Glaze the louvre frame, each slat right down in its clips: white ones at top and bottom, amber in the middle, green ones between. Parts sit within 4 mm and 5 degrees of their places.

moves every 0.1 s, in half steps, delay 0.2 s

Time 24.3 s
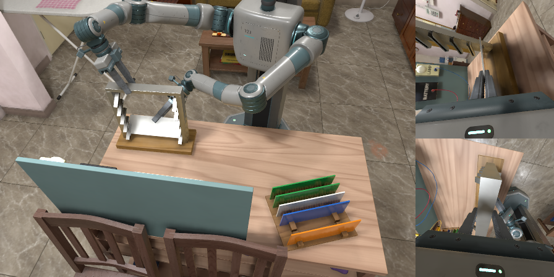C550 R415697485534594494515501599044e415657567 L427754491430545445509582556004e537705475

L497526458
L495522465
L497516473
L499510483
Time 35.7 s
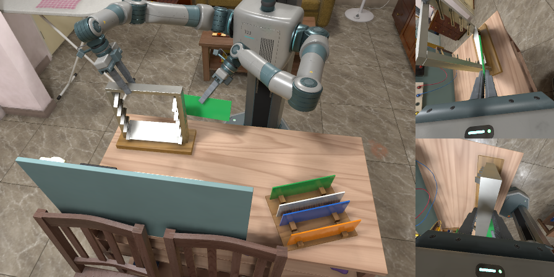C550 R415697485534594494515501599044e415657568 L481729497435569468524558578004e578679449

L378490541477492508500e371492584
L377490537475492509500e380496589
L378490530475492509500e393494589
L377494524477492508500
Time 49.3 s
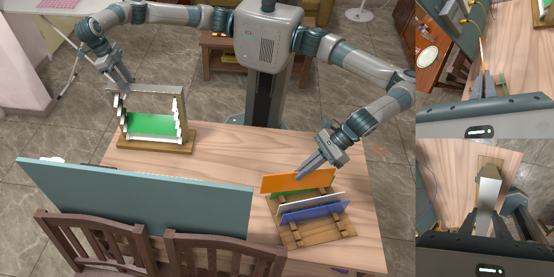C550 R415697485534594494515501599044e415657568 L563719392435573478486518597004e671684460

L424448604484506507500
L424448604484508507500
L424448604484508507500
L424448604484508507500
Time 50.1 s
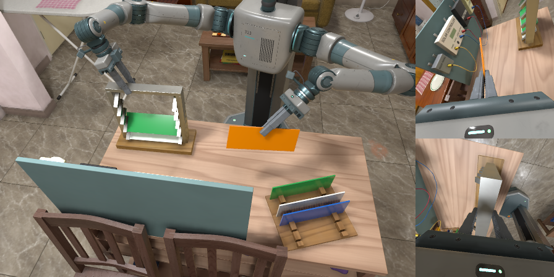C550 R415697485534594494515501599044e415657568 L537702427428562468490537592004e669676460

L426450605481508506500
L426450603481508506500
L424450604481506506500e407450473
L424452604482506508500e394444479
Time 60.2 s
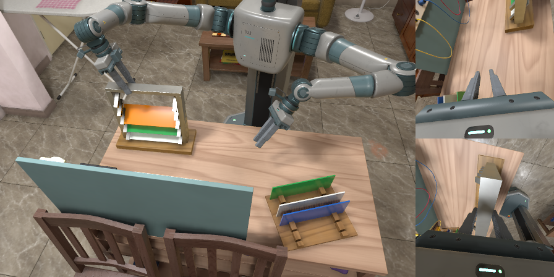C550 R415697485534594494515501599044e414657568 L541735437443578475491525596027e663673458

L599510417517492499500e545522528
L598512415516492497500
L597514417516494497500
L588520423516494497500
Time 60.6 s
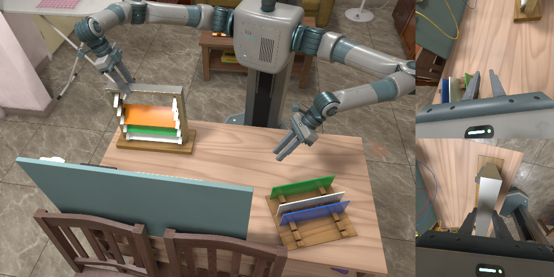C550 R415697485534594494515501599044e414657568 L559737422445581482487513598027e675677464

L577526433514494498500
L559530450510496498500
L538532468
L519526485502498499500
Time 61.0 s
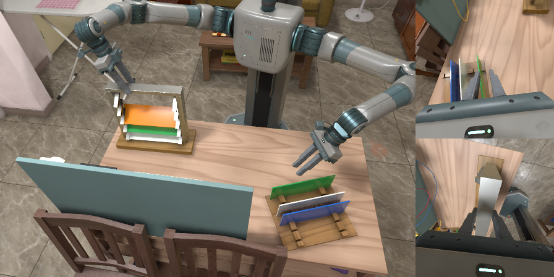C550 R415697485534594494515501599044e414657568 L575740408446583489483503599027e679681467

L506516495
hold
hold
hold
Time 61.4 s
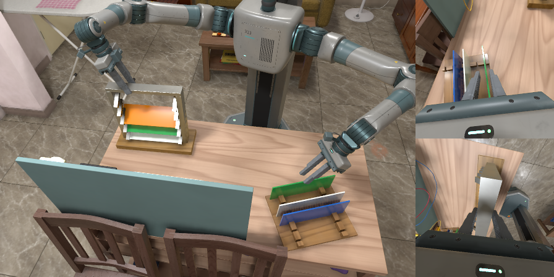C550 R415697485534594494515501599044e414657568 L580745404446584490482500598027e680683467

hold
hold
L496496502
L495496502
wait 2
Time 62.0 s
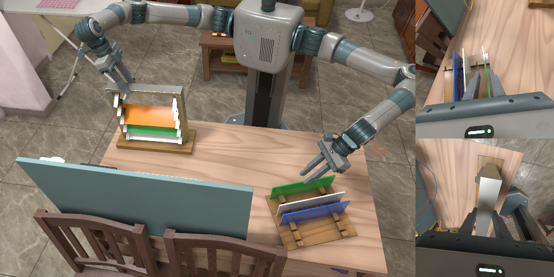C550 R415697485534594494515501599044e414657568 L580745404447584490482500598027e680683467

hold
L502514505
L503528507500498500500
L504544509e500504500
L503548507e496510495
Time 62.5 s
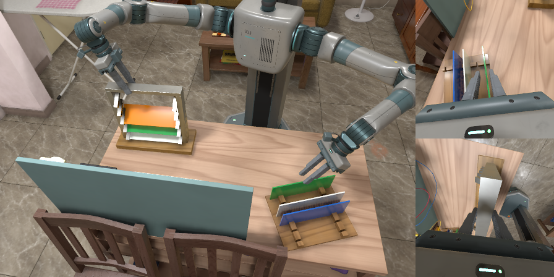C550 R415697485534594494515501599044e414657568 L579746404447584490482500598027e679683467

L502546504e493506494
L501540502e492512492
L501528502
L499518503
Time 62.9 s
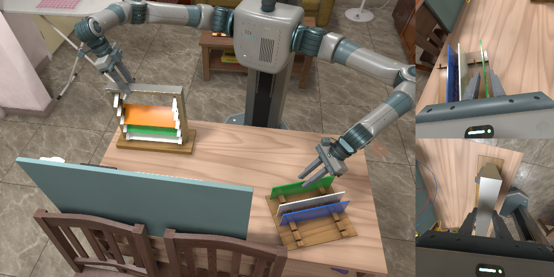C550 R415697485534594494515501599044e414657568 L580754405447584490481500598027e680685467

hold
hold
hold
L498498501502500499472
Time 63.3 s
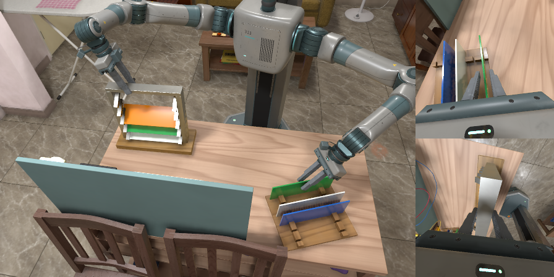C550 R415697485534594494515501599044e415657568 L580758405447584489481500598027e680686467

hold
hold
hold
L499494503
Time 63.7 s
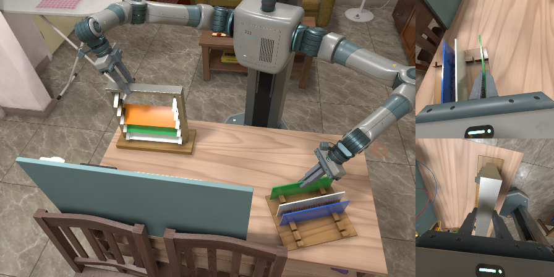C550 R415697485534594494515501599044e415657568 L580758405447584490481500598004e679686466

L499478503
L499454503
L496426502
L495410504498500501500
L481410522496504502500
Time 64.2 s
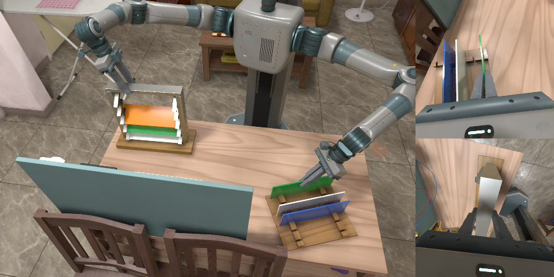C550 R415697485534594494514501599044e414657568 L580756405447584490481499598004e680686467

L462418543494506501500
L439434569490510502500e496476500
L424446584488512503500e492476497
L413458596489516505500e485478491
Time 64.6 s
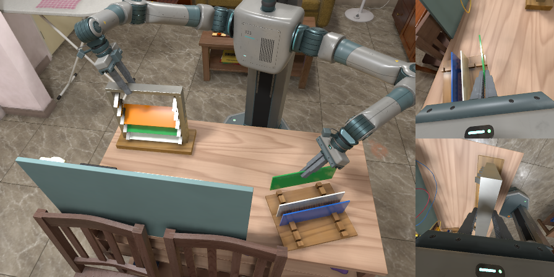C550 R415697485534594494515501599044e414657568 L578742408447584490482501598004e680682468

L411464601489516505500e479476487
L410468603488518503500
L412468603486516504500
L413470604486518504500
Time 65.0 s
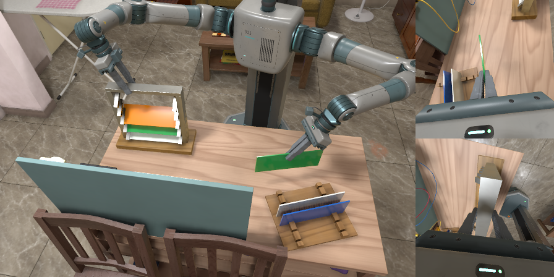C550 R415697485534594494514501599044e415657568 L564734423444582488490508599004e678678467

L413468604487518506500
L413466604487518506500e443464471
L415466604487518506500e434458470
L414466602486518504500e424452468
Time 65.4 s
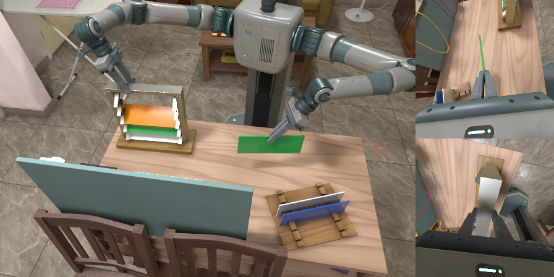C550 R415697485534594494514501599044e415657568 L548729441441580487500516599004e672673463

L414466602486518504500e413454467
L411464601485516505500e400450468
L411464601485516505500e393448471
L410464597483514505500e378448476
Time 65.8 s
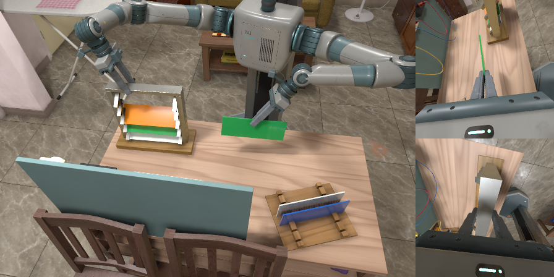C550 R415697485534594494514501599044e415657568 L533724458438577486510525596004e659665457

L405464592482514504500e367446481
L401466588480512504500e353444489
L400466584480510504500e344444499
L395466579480506504500e337446512
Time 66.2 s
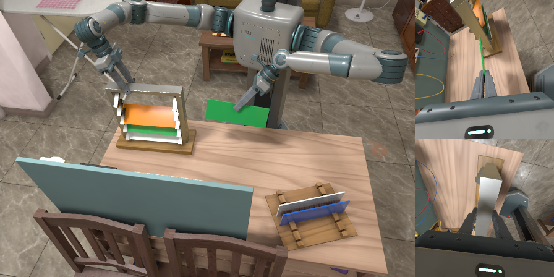C550 R415697485534594494514501599044e415657568 L517718475435574484517535592004e638655453

L392468572477504503500e332448522
L387470566477502503500e332452535
L385472560476500504500e336456549
L382472555476498504500e341462560
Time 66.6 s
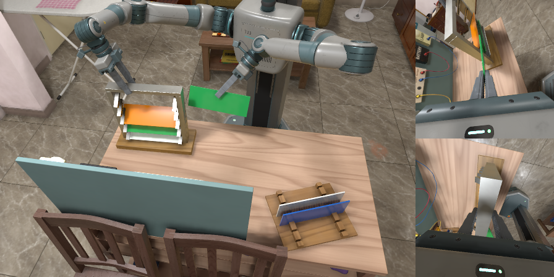C550 R415697485534594494514501599044e415657568 L499712489433571478520546586004e609645454

L380474549473498503500e346466571
L376474542473496503500e353472579
L377476537473494503500e361480586
L375478534476492504500e370488591
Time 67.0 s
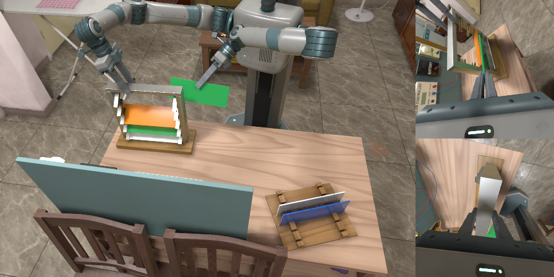C550 R415697485534594494514501599044e415657568 L478708499432566467519559579004e580637464

L375480529476490504500e376496595
L375482523475490502500e383504596
L378484515473490503500e391514595
L390488508477492503500e408522583
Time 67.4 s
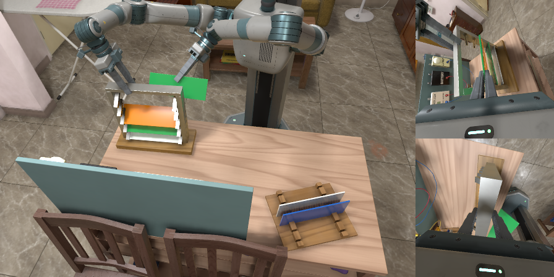C550 R415697485534594494514501599044e415657568 L455705505433559454514570570004e556634481

L406492500479492503500e425526568
L432500489486494502500e450526544
L457504482490496502500e469522523
L479504483
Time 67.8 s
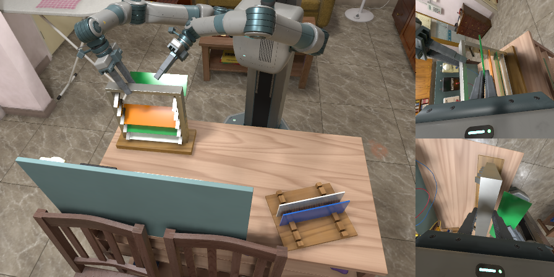C550 R415697485534594494514501599044e415657568 L435703508436551443510579560004e539636496

hold
hold
hold
hold
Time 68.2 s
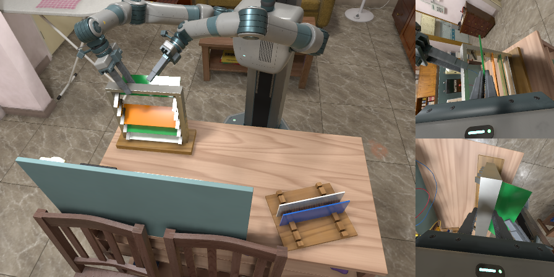C550 R415697485534594494514501599044e415657568 L429705506437549440508582557004e535639499

L502496499498500501500
L502500495
L504506485
L504512479498502501500
L504514474
L499516474
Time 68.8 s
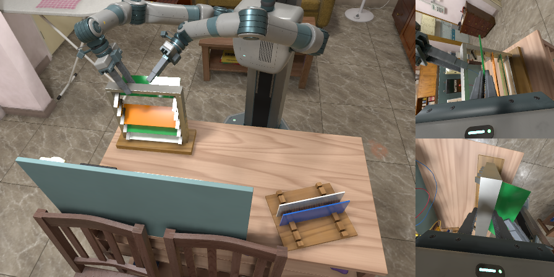C550 R415697485535594494514501599044e415657568 L429705505437548440508582557004e535639499

L499516472
L497518469
L495522460
L494532448497496499500
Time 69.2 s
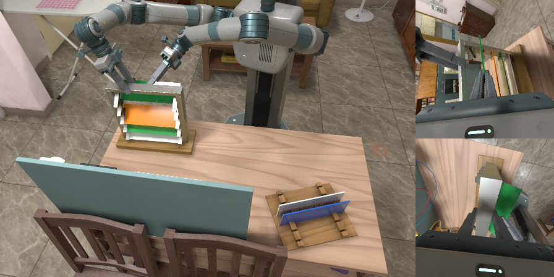C550 R415697485535594494514501599044e415657568 L429708500436548440509582557004e535642496

L492536442
L492536442
L492536442
L493534444e498530481
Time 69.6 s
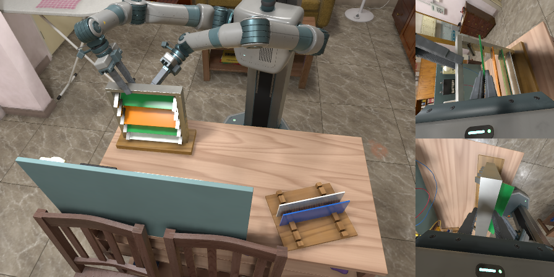C550 R415698485535594494515501599044e415657567 L428712495435547441508582556004e536645492

L493532446e498524486
L495528454e499520487
L495522460e498518490
L495518465e500518489
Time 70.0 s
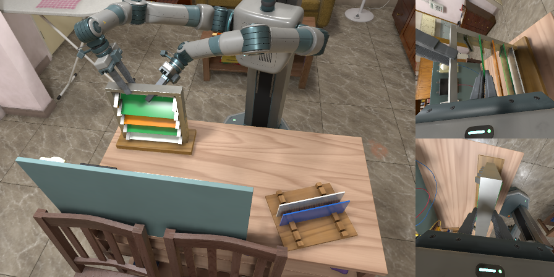C550 R415698485534594494515501599044e415657567 L427717487435547441508582556005e537649488

L496512476e499512494
L498506486e498504501
L499500494
L500496500
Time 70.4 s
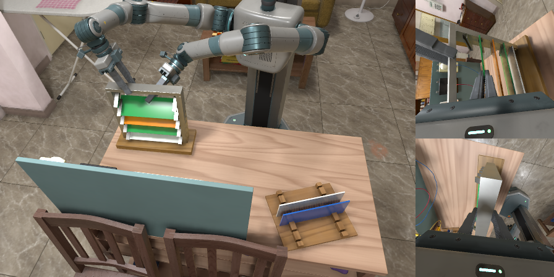C550 R415698485534594494515501599044e415657567 L427718487436548440509582556004e536649488

L502492504
L502492504
hold
L502492504
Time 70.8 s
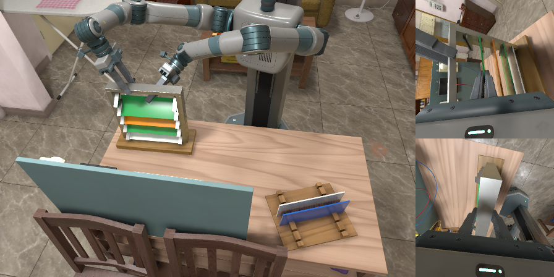C550 R415698485534594494515501599044e415657568 L427718487436548440509582556004e536649489

hold
hold
L502492504499498498524
hold
hold
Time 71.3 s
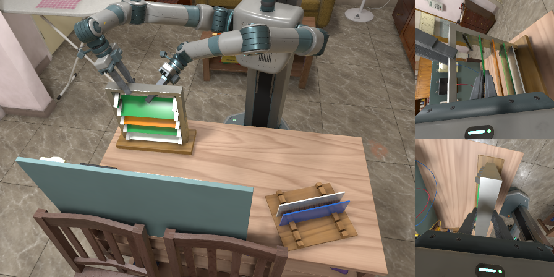C550 R415698485534594494515501599044e414657568 L427718487436548440509582557004e536648489

hold
L504496509500500500500
L505482526
L512472543
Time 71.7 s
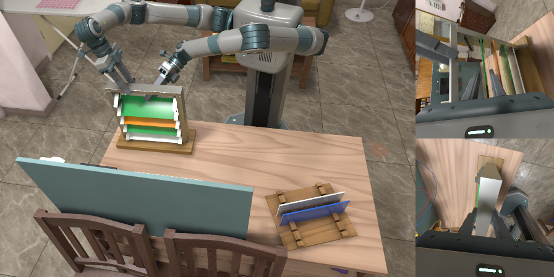C550 R415698485535594494515501599044e415657568 L427717488437548440509582556028e536648490

L523464551
L549470546504498500500
L583478533509496500500e539462485
L612490516513496501500e560462462
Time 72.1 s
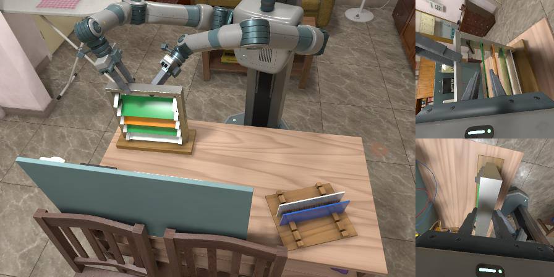C550 R415698485535594494515501599044e415657568 L429712495436548440509582556028e536645492

L630500501516494502500e575466447
L635508488518494501500e583478435
L635512479518494501500e589488430
L632516467520494500500e597494424
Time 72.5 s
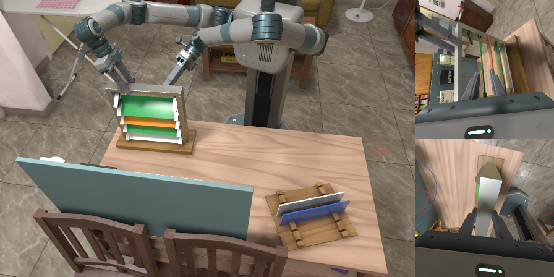C550 R415698485535594494515501599044e415657568 L448710497437552442506578563028e545638487

L630518457520494500500e606502422
L627522446520492500500e615510420
L621524437520492500500e626520420
L615526429522492499500e636528422
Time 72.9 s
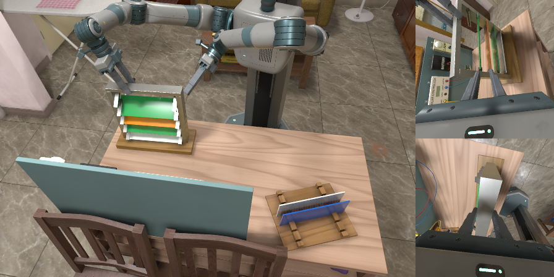C550 R415698485535594494515501599044e415657568 L471713492438558447504570571028e562636475

L610526423522494499500e647534426
L605526416520494500500e654540433
L601526413520494500500e660544446
L598526410520492500500e663548458
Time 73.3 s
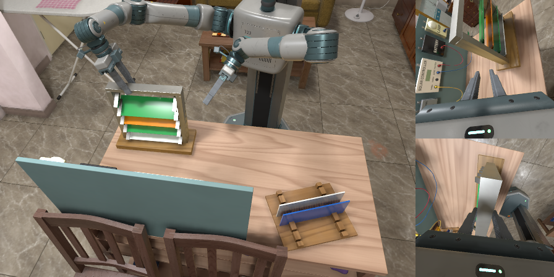C550 R415698485535594494514501599044e415657568 L491717479440564452501561580028e585639461

L595524408520492500500e662552470
L594524406520494500500e661550483
L594524406520494500500e656548496
L595526408520494500500e647548507
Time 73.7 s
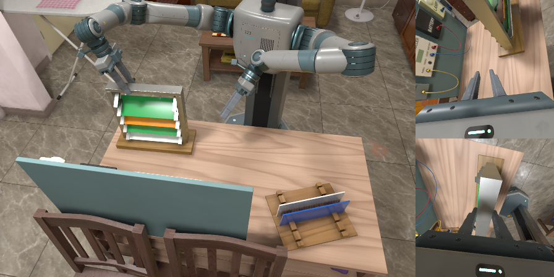C550 R415698485535594494514501599044e415657568 L508722463442569457497550586028e614647453

L593524408520494500500e636548516
L593522408518494501500e626546523
L593522408520494500500e615542528
L594522410518492501500e603540529
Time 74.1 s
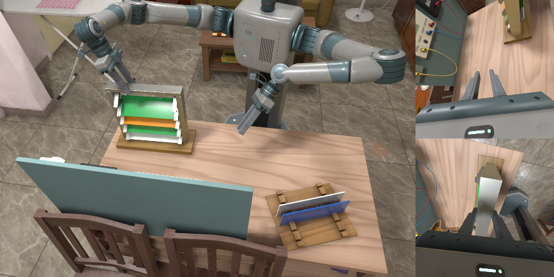C550 R415698485535594494514501599044e414657568 L524727446443574464494539592028e641656453

L593522408521492502500e590538530
L594522410518494501500e578538529
L593520408518494501500e566542525
L593520408518494501500e551538521
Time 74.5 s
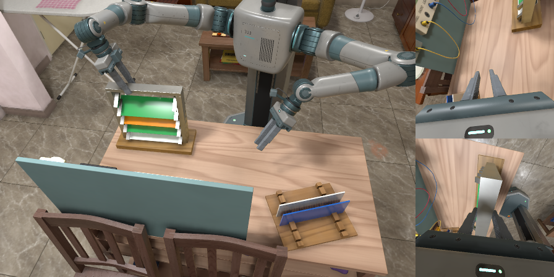C550 R415698485534594494514501599044e414657568 L541731430444577471490528595028e660663459

L592518407518494501500
L592518407517494499500
L590518407515494500500
L587520406515494500500
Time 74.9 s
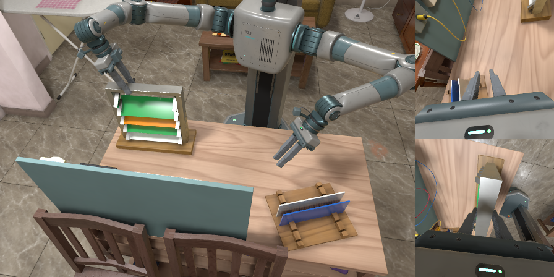C550 R415698485534594494514501599044e414657568 L557734413444580479487517598028e671670463

L587522406515494500500
L583522411515496500500e485518487
L573526419513496501500e479514483
L557528437509496500500
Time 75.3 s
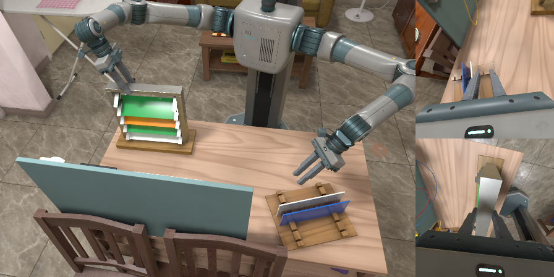C550 R415698485534594494514501599044e414657568 L573738397444582485483506598028e674676464

L538530457506496499500
L521524478
hold
L502502499
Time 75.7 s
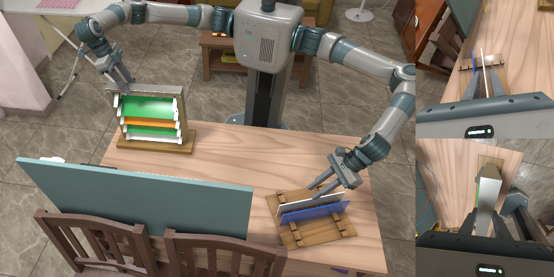C550 R415698485534594494514501599044e414657568 L583744386444582490482500598028e672679461

hold
hold
L500514504
L499530507
L499546507
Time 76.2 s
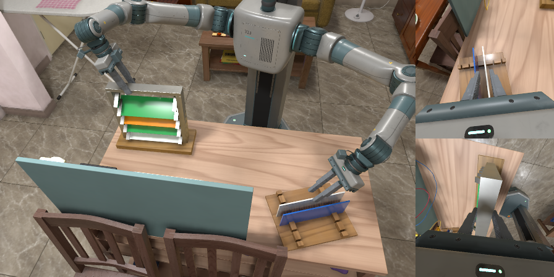C550 R415698485534594494514501599044e414657568 L584745385444582489481500598028e671680461

L500550504
L500548504
L499540503
L499528503
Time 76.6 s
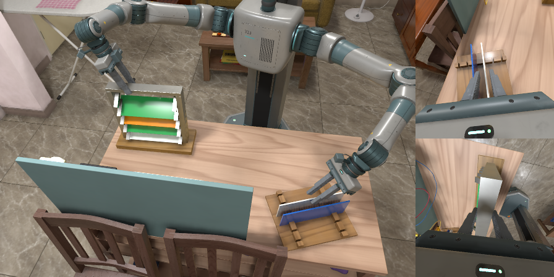C550 R415698485534594494514501599044e414657568 L584751386444582489481500598028e671682461

L499518503
hold
hold
hold
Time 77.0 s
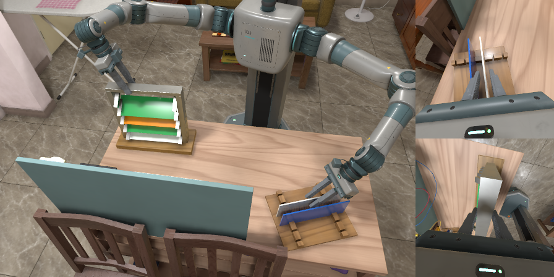C550 R415698485534594494514501599044e414657568 L584758386444582489481500598028e671685460

L498498501500500500471
hold
hold
hold
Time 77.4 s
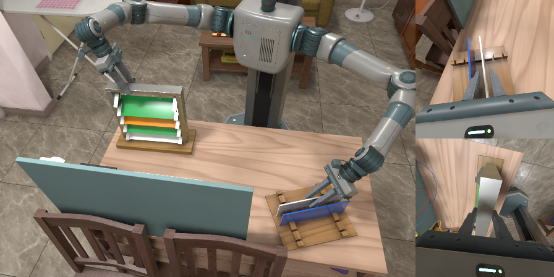C550 R415698485534594494514501599044e414657568 L584758386444582489481500598014e671685460

L499494503
L499478503
L499454503
L498426501e500470504
L496410506
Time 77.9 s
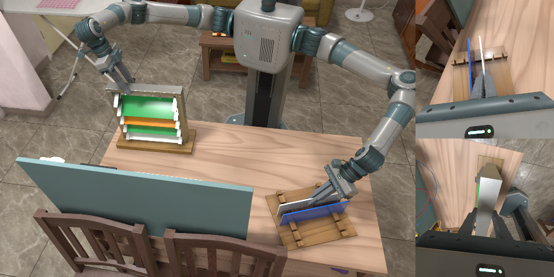C550 R415698485534594494514501599044e414657568 L584757386444582489481500598004e671685460

L482408523498502501500
L465414544496506500500
L448426569492510501500
L435436586490512502500
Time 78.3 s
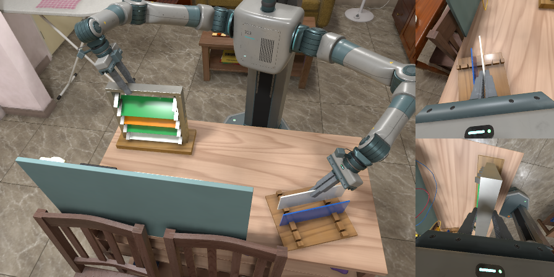C550 R415698485534594494514501599044e414657568 L582743388444582489482500598004e672679462

L426448599489514505500e513476514
L422454605489516505500e506478508
L423458607489516505500e500480504
L425460606488516503500e496482502
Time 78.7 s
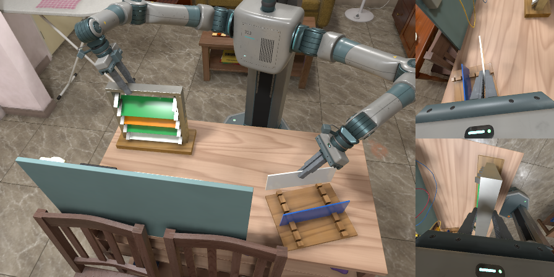C550 R415698485534594494514501599044e414657568 L571733402443581488488507599004e675675465

L425460606489518505500e490480498
L425460608489518505500e482474495
L424458609489518505500
L426460610488518503500
